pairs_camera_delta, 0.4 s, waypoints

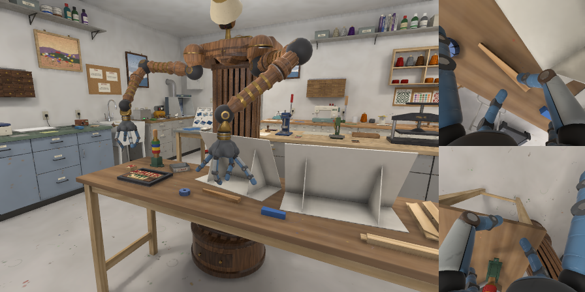R -649 -3 1623, 0 98 20, 86 -10 51, 58, tips 0 -39 179, 147 0 157, 0 39 179, -146 0 157. L 19 145 1001, 0 98 21, 56 -17 81, 36, tips 0 28 179, 145 0 158, 0 -28 179, -145 0 157. Base. Camera 1236, 0 -98 -20

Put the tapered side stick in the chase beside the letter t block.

R: position x=+0 y=+0 z=+0 grip=+1 index index_x=+0 index_y=+0 index_z=+0 middle middle_x=+0 middle_y=+0 middle_z=+0 ring ring_x=-1 ring_y=+0 ring_z=+0 | L: position x=+0 y=+17 z=+4 rotation rx=-0.1 ry=+0.0 rz=-0.1 grip=-2 thumb thumb_x=+0 thumb_y=-1 thumb_z=+0 index index_x=+1 index_y=+0 index_z=+0 middle middle_x=+0 middle_y=+0 middle_z=+0 ring ring_x=+0 ring_y=+0 ring_z=+0 | base forward=+0 left=+0 turn_left=+0.0
